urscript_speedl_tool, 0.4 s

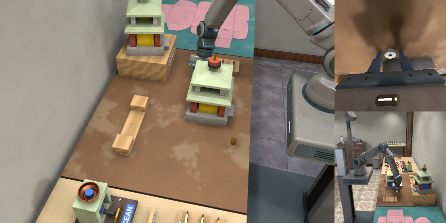R 141 854 987, -9 90 -43, 98 -1 -22, 44. Base. Camera 873, 0 72 69, 100 0 0

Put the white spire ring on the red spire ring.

speedl(in_tool([-0.012, 0.000, -0.024, 0.00, 0.00, 0.00]), a=5)
rq_move(215)
set_base([0.000, 0.000, 0.000])
